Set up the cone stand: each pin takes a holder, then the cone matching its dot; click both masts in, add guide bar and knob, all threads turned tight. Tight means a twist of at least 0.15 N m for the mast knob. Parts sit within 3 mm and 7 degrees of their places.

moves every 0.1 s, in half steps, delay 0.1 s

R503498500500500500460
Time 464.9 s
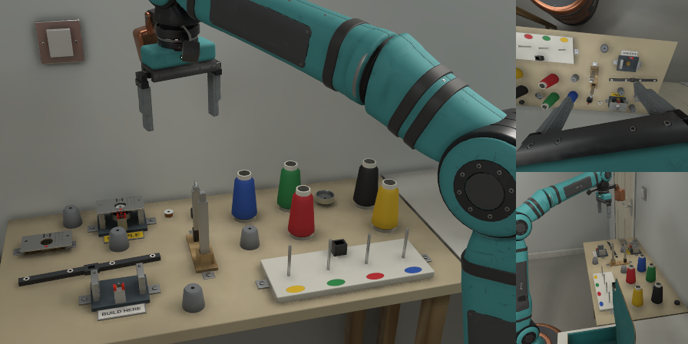C528 R471606483500600500416500446110

R498494503500500500460
R489490507500502500460
R472506519500504500465
R451534533500508500500
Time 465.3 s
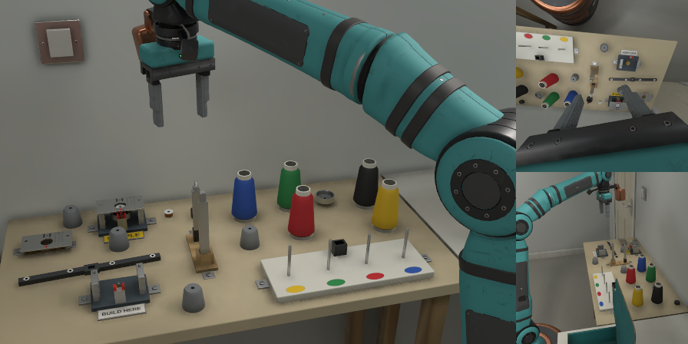C528 R470605484500600500416500446069

R434568545500510500500
R425592551500512500500
R425604551500514500500
R428610548500516500500
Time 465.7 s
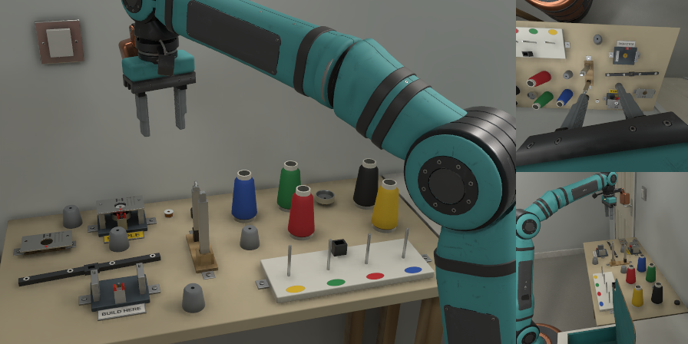C528 R459617491500600500413500451054

R430612547500518500500
R432614546502518501500
R433618547502518501500
R434620545502518501500
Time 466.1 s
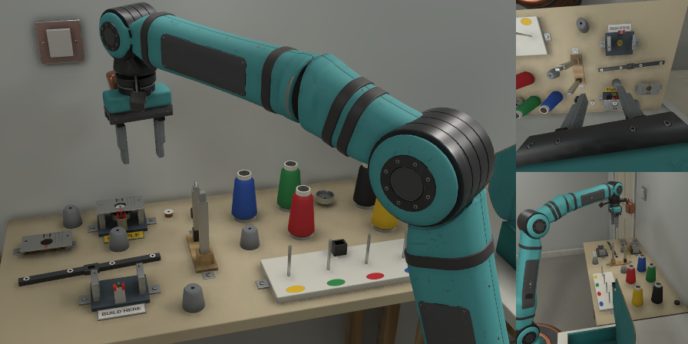C528 R448635498500600500408500460054

R438620543500518500500
R440622542500516500500
R444622540500516500500
R448624538502514501500
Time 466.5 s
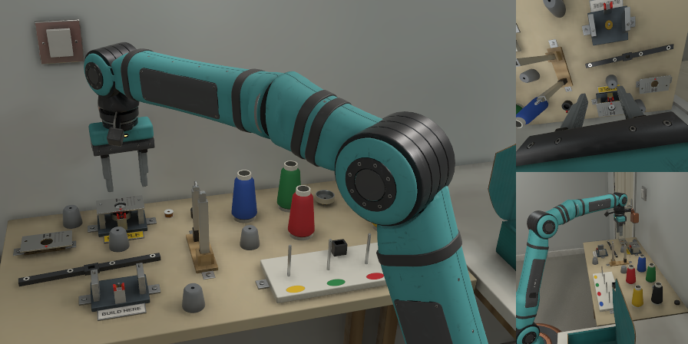C528 R438654505501600500405500468054

R457614530502512501500
R468596521500508503500
R483568512
R492544507
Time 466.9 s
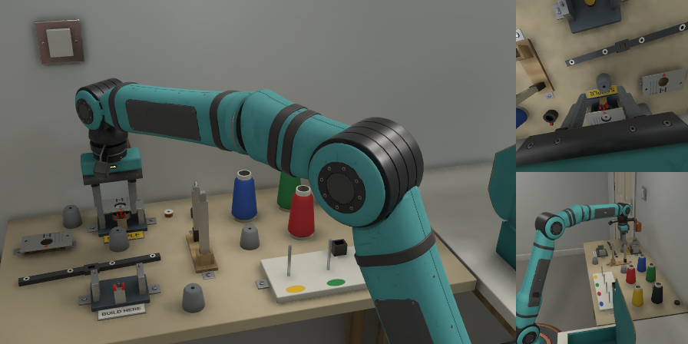C528 R432669509500600500404500473054

R499524502500502500500
hold
hold
hold
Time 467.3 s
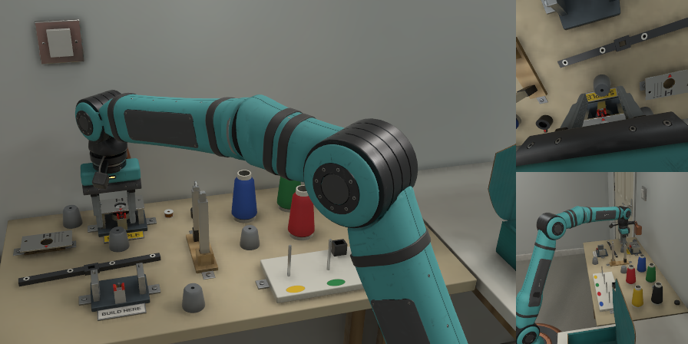C528 R432674510500600500403500474054

hold
hold
R503496500
R504494501
R506494499
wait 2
R503496500
hold
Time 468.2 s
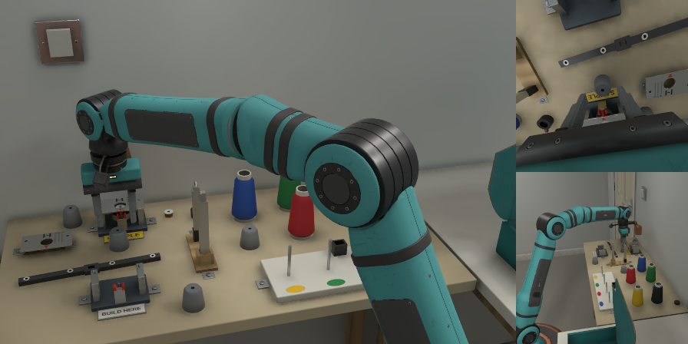C528 R432674510500600500403500474054

hold
R503506500
R501518498
R501540498
R501556498
R503558500
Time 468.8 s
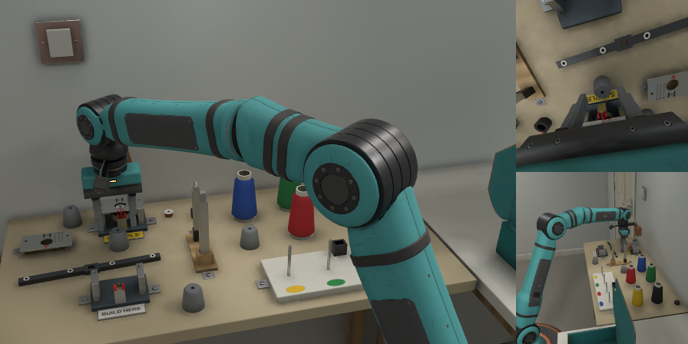C528 R432678510500600500403500474054

R503548500
R503528500
hold
hold
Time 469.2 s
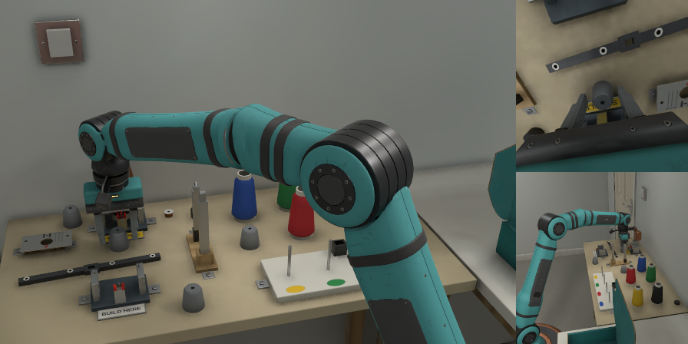C528 R432685510500600500403500474054

R503498500500500500477
hold
hold
hold
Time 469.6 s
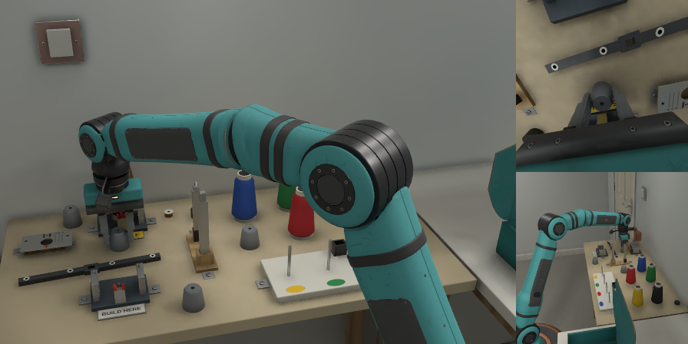C528 R432685510500600500403500474037

hold
R503498500500500500493
R503498500500500500504
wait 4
R501482498
R504464495
R512440474
R525422446
R542418416
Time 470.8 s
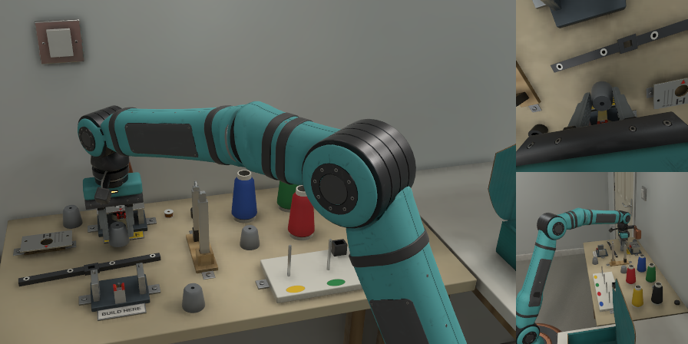C528 R433679507500600500403500474037

R557420397
R569430392
R579438392
R591442396
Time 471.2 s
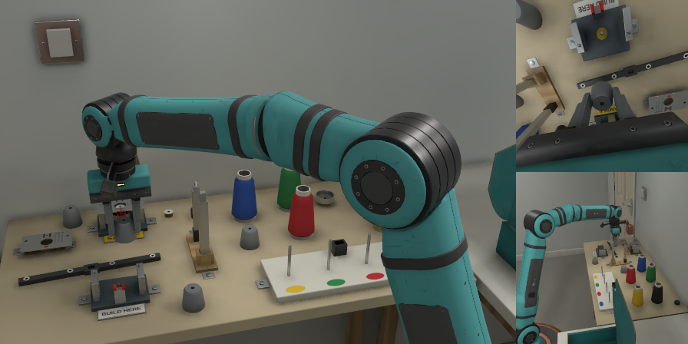C528 R442668491500600500403500474037

R600446401
R612450412
R619452422
R627456434
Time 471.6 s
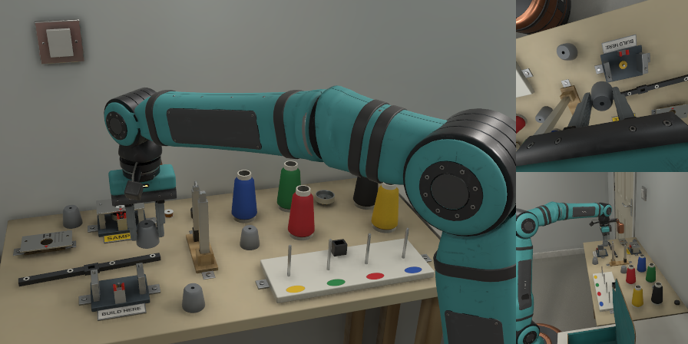C528 R458660477500600500403500474037

R635460448
R639464464
R644468478
R646474495
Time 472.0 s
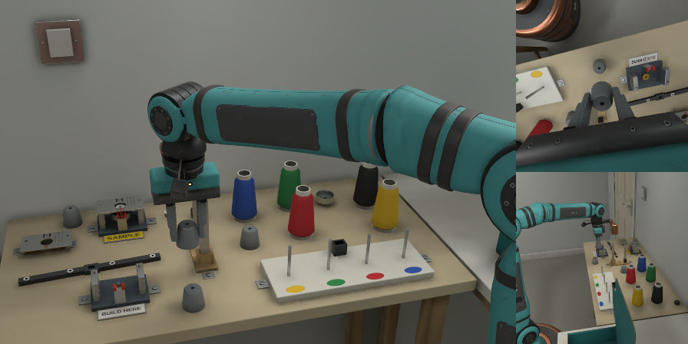C528 R478654470500600500403500474037

R648480509
R646488525
R643494538
R637506548
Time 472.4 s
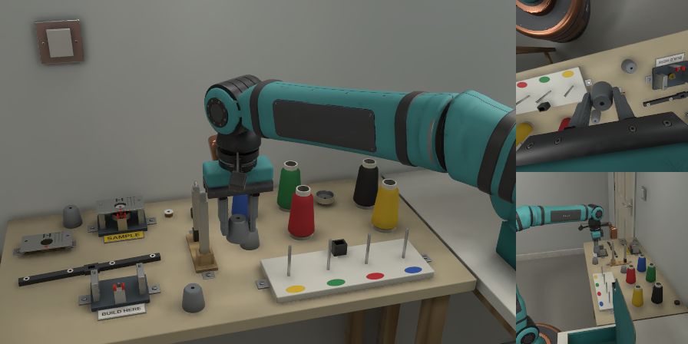C528 R500652472500600500403500474037

R627520555
R600536547
R567546537
R537544521
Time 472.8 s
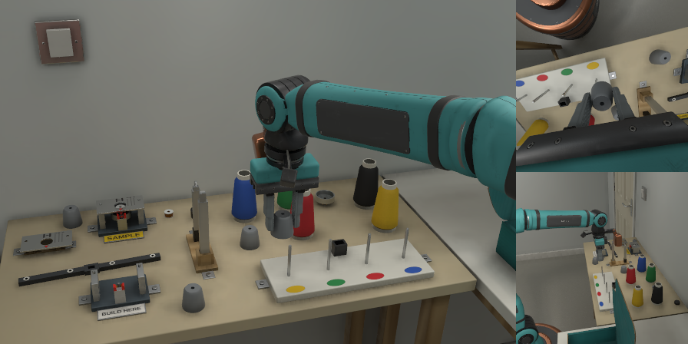C528 R517657480500600499403500474037

R515532509
R506518502
hold
hold
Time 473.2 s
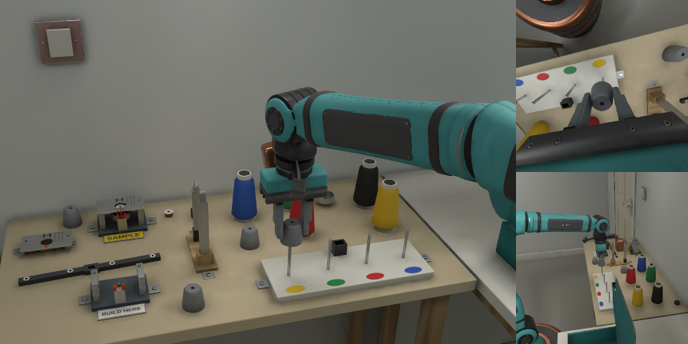C528 R519661481500600500403500474037

hold
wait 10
R498506499
R496514499
R496520499
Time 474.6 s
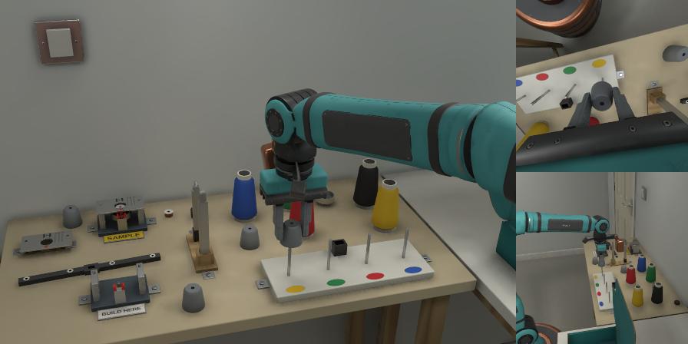C528 R519662481500600500403500474037

R498520499
R501514498
hold
hold
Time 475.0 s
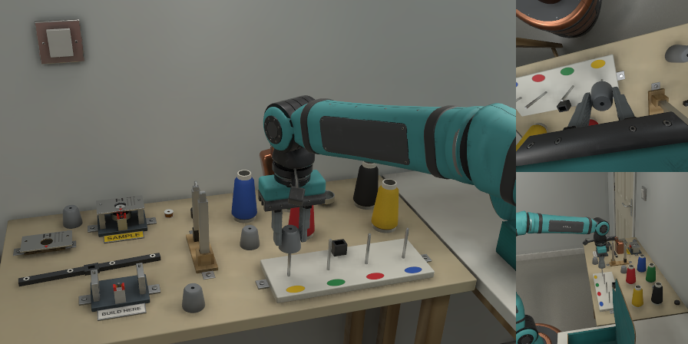C528 R518665481500600500403500474037

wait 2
R501510498
R501524498
R501544498
R501558498
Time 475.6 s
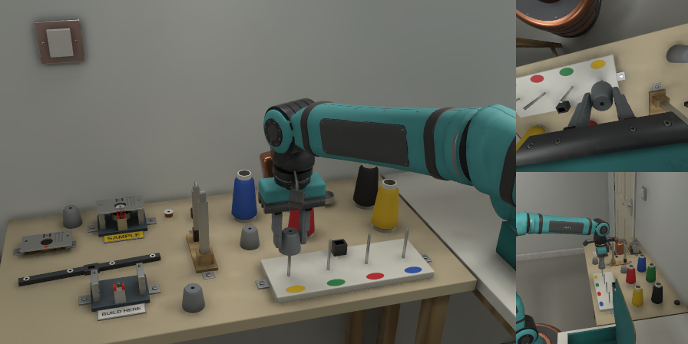C528 R519667481500600500403500474037

R501566498
R500566497
R500554497
R500538497
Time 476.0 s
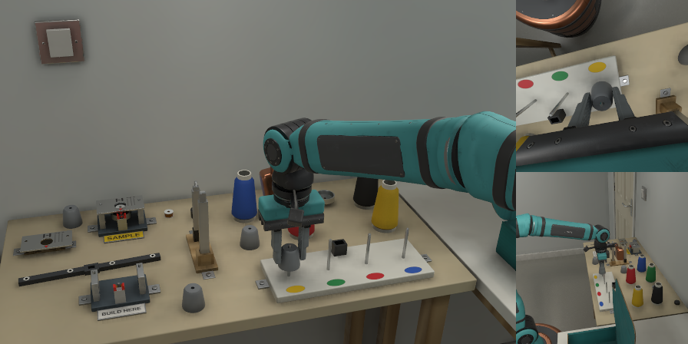C528 R518677481500600500403500474037

R501520498
hold
R501502498
hold
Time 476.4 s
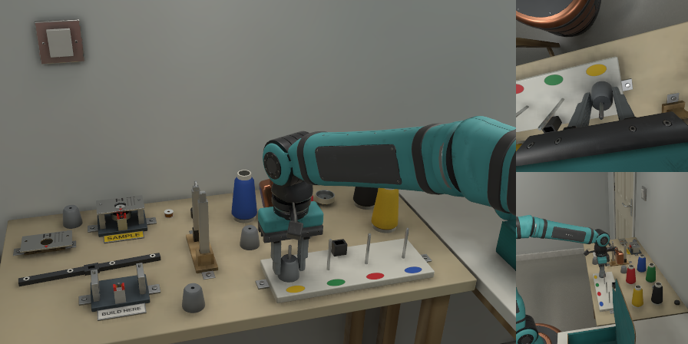C528 R519681481500600500403500474037

hold
R500500500500500500513
hold
hold
R501498498
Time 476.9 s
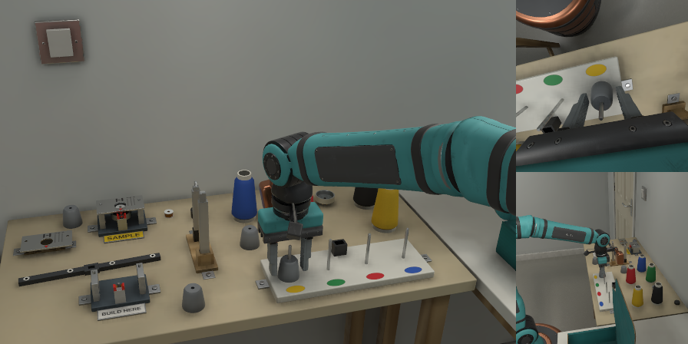C528 R518681481501600500403500474050

R501488498500500500504
R501472498
R500442497500498500500
R498406496500494500500
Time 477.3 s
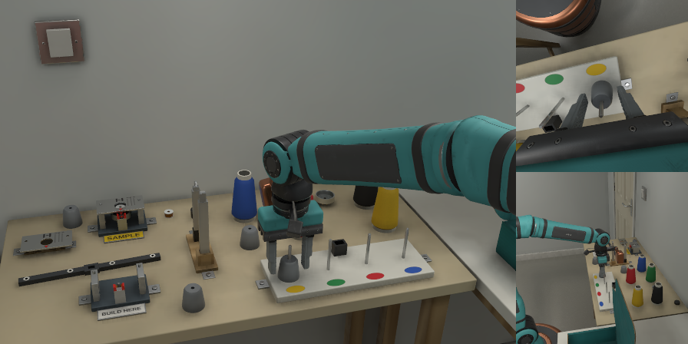C528 R518678481501600500403501474054

R486378492502484501500
R467366484500472500500
R437376474500462500500
R410398463500454500500
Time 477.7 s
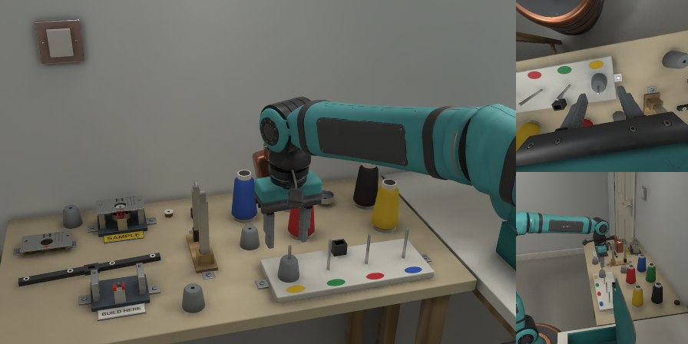C528 R514660480500600500407501463054

R387432453499450502500
R374462447499448502500
R367494442499452502500
R365524443499458502500
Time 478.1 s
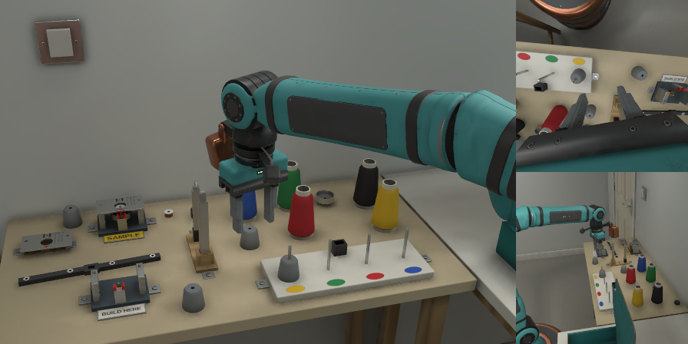C528 R496651473500600500420501440054

R374558447499468502500
R390586452
R417602463
R446602475
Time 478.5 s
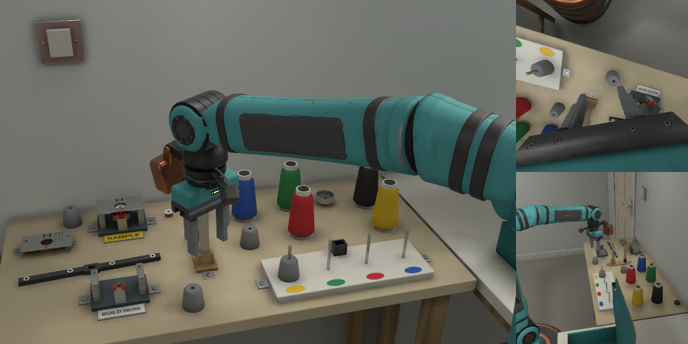C528 R478662465501600500429500429054

R470584487
R488558493
R497534498
hold
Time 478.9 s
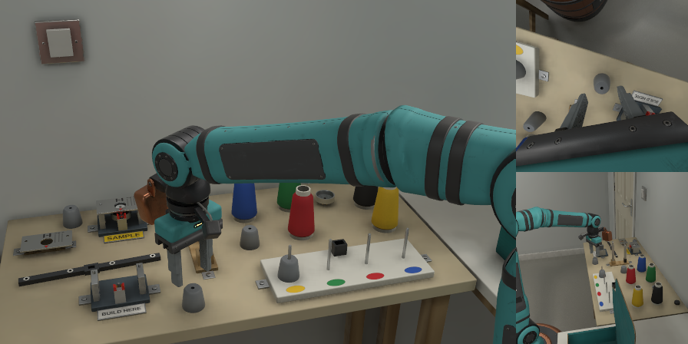C528 R474673464500600500429500429054

hold
hold
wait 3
R501506498
R501518498
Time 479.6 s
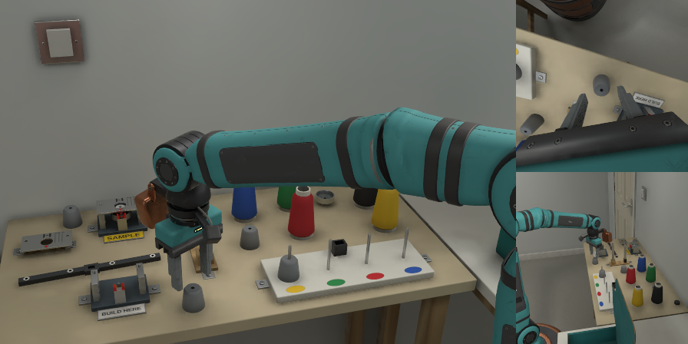C528 R474674464500600500429500429054

R503540500
R503556500
R504558498
R503548500
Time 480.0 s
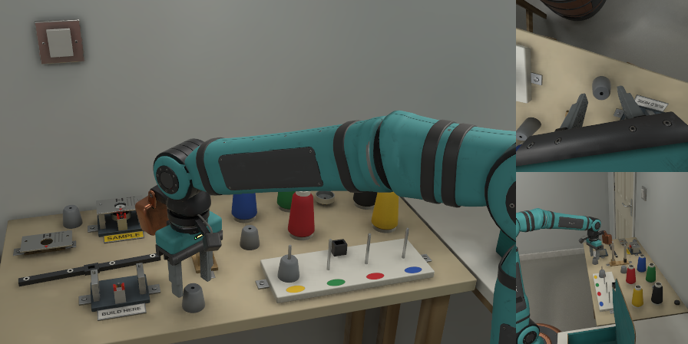C528 R474679464500600500429500429054

R504530498
R503514500
hold
R501498498500500500476
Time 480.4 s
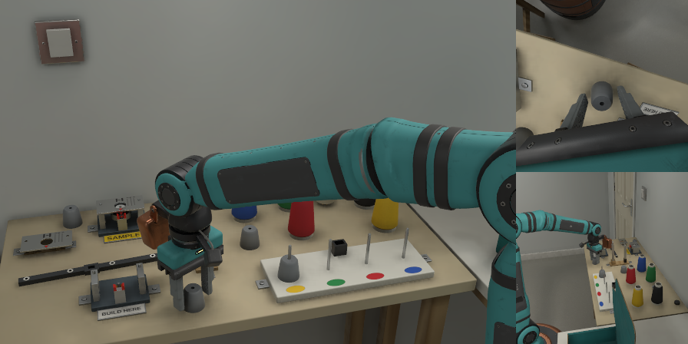C528 R475685464500600500429500429054

hold
hold
hold
hold
hold
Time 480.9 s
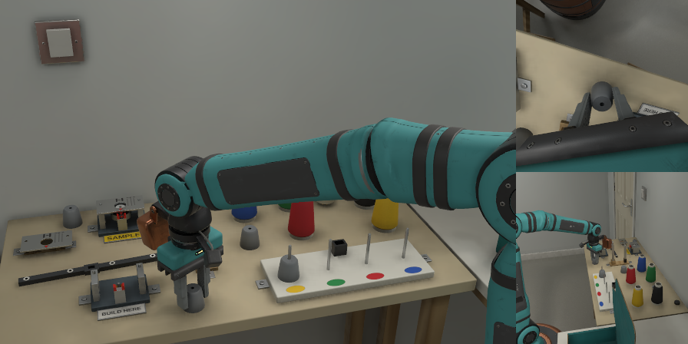C528 R475685464500600500429500429037

R502482501500500500504
R503462500
R506426502502496501500
R512394501502494501500
R522372507500492500500
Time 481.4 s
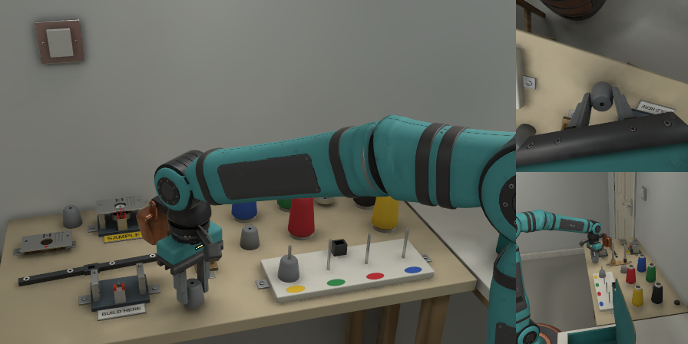C528 R475679464500600500430500429037

R537362511500490500500
R558366520500490500500
R576376526500488500500
R597392532500488500500
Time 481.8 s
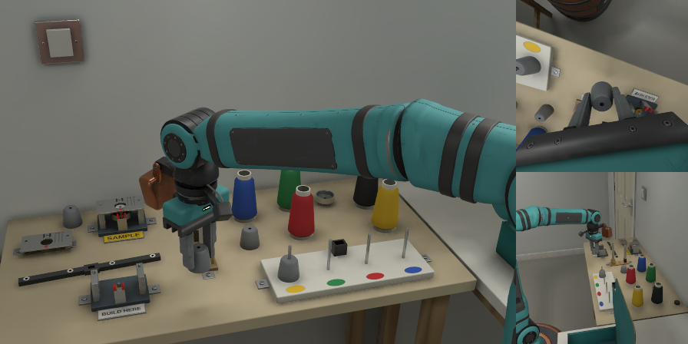C528 R479662465500600500433500426037

R612412539500486500500
R625434544498486499500
R634454549501486498500
R639476550501486498500
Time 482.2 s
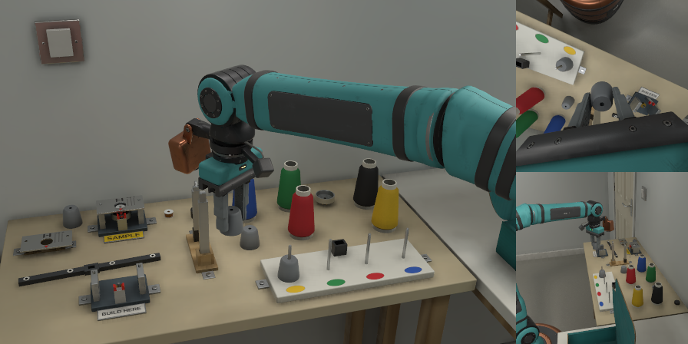C528 R497646472499600499439499421037

R642496549501486498500
R643514548501486498500
R638532547501488498500
R631552546501488498500
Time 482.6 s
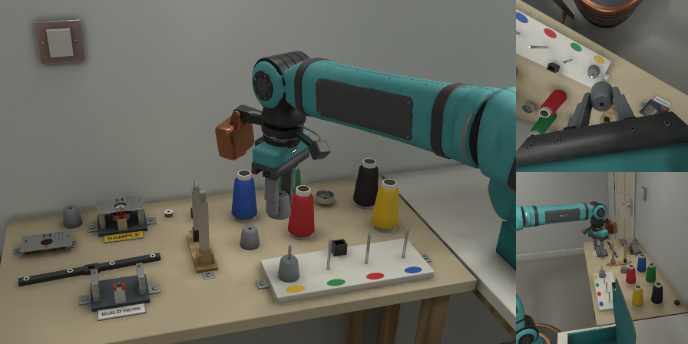C528 R518645480499600500445499417037

R618568541501490498500
R589576532
R558576520501494498500
R531560509
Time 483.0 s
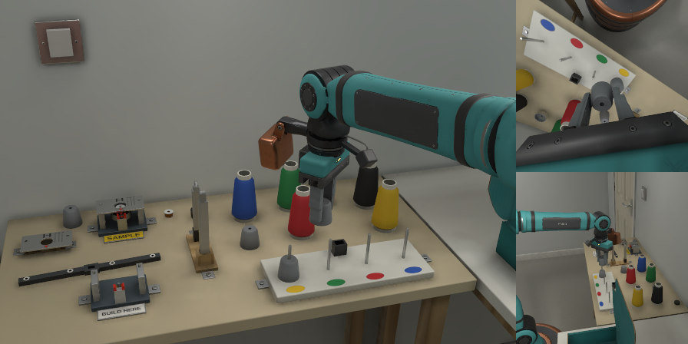C528 R535655486499600500449499414037

R513542503
R506520499500500500500
hold
hold
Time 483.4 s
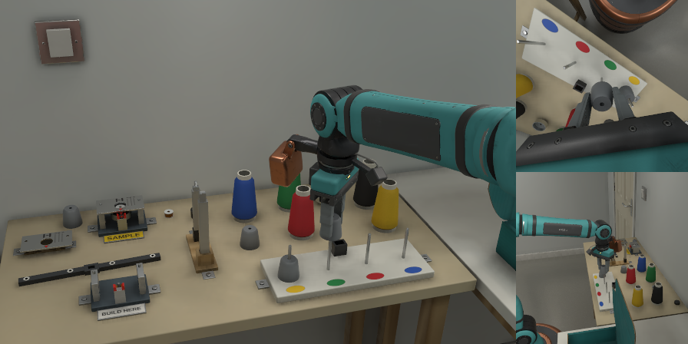C528 R538662486500600500450500413037

hold
hold
R501504498
R501512498
R501518498
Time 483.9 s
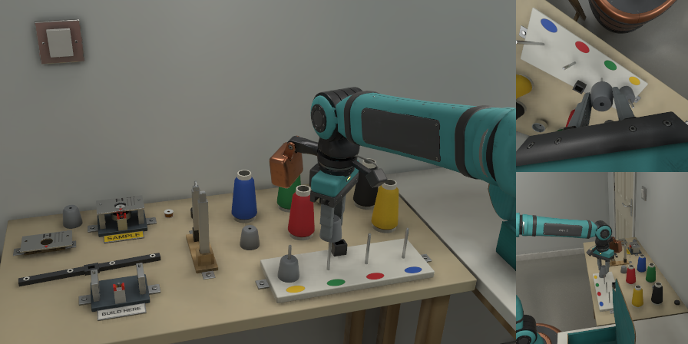C528 R538662486500600500450500413037

R500520497
R500514497
hold
hold
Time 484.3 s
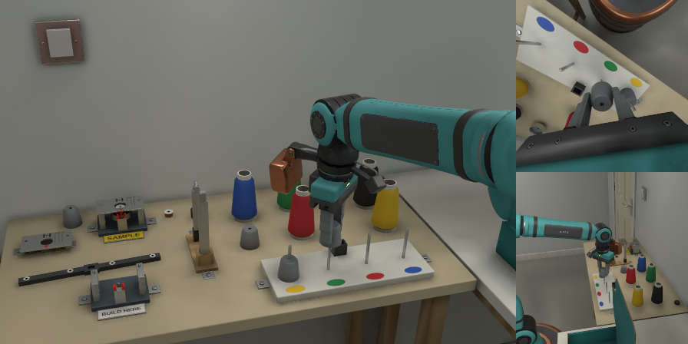C528 R538665486500600500450500413037

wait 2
R501510498
R501524498
R501544498
R501558498
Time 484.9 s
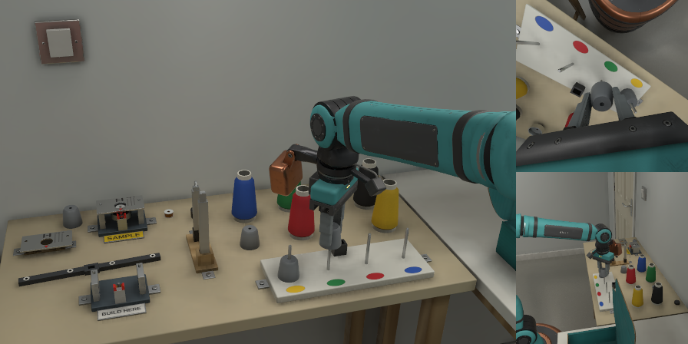C528 R538667486500600500450500413037

R501566498
R501566498
R501552498
R500538497
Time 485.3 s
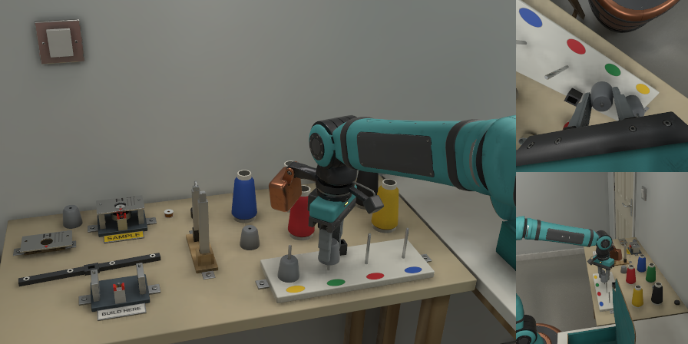C528 R538677486500600500450500413037

hold
R500510497
hold
hold
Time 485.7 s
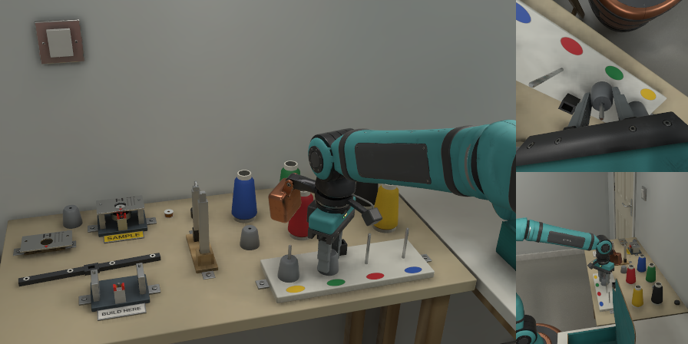C528 R538681486500600500450500413037

hold
R501500498500500500513
hold
hold
hold
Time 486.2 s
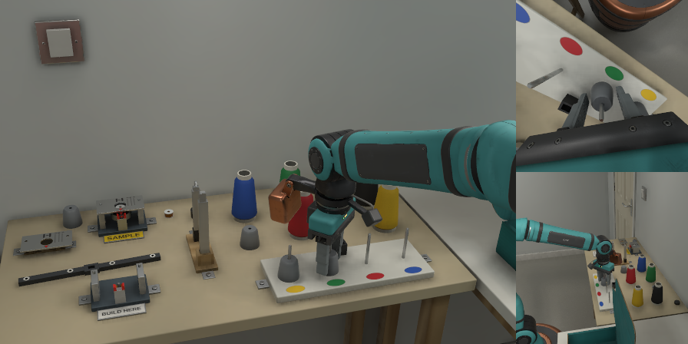C528 R538682486500600500450500413050

R500494500
R500480500
R500460500
R497426500500498500500
R491396505500496500500
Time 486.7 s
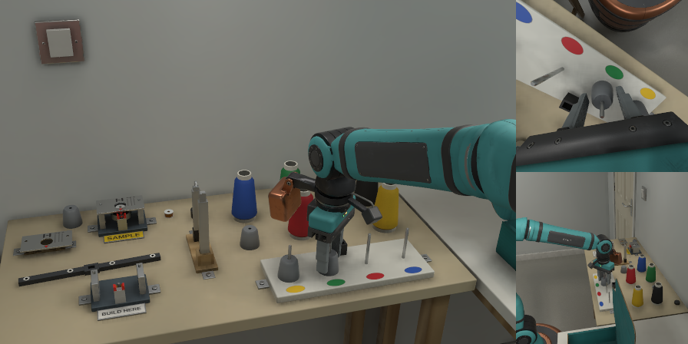C528 R538679487500600500450500413050

R468382525501492498500
R441388543501490498500
R414406562501486498500
R396424571503484500504
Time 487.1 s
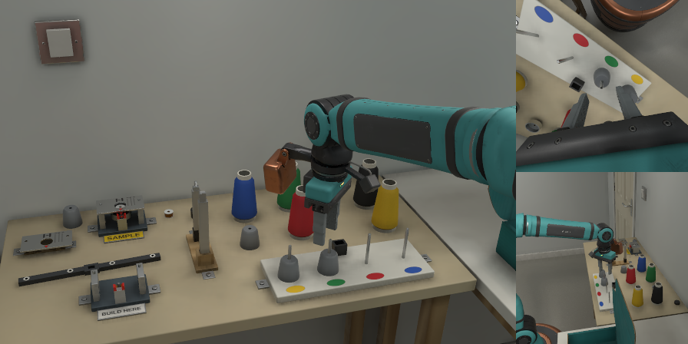C528 R533662491500600500453501412050

R384438574503482500500
R377448574504480498500
R371458572504478498500
R368464569504478498500
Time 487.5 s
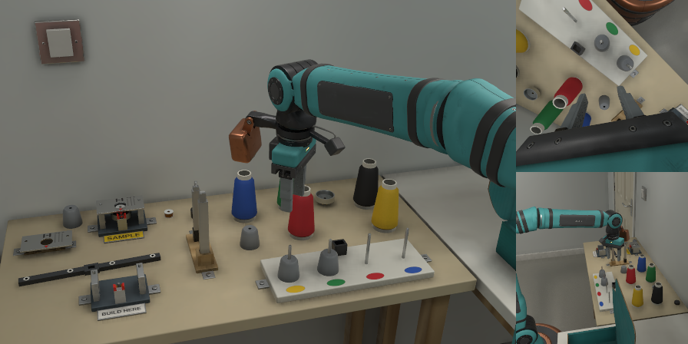C528 R515652502501600502462502407054

R366470565504476501500
R362474563504476501500
R361480559504476501500
R359484555504476501500
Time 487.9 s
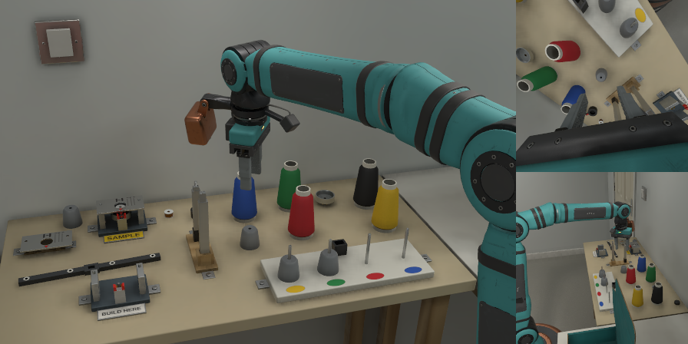C528 R495648513501600504474504403054

R355488552504476501500
R354490548504474501500
R353496545506474499500
R352500540506474499500
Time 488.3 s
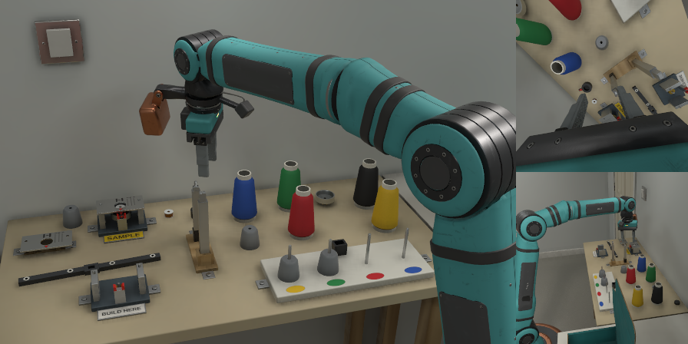C528 R473646521501600506487506401054

R352504537504476501500
R351508531504476501500
R353514530504476501500
R352520524504476501500
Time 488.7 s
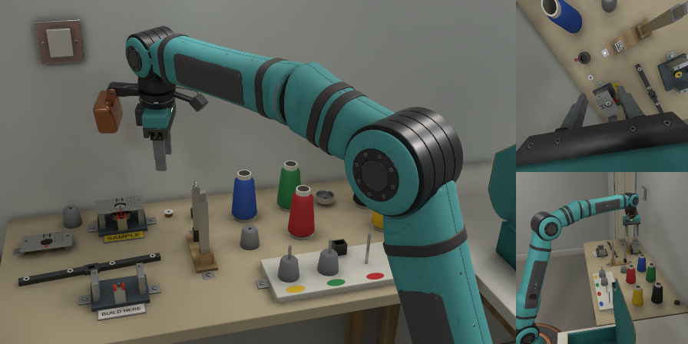C528 R453647527501600508498508400054

R353526520506478502500
R352532517505478504500
R356542512503480502500
R361554509503480502500
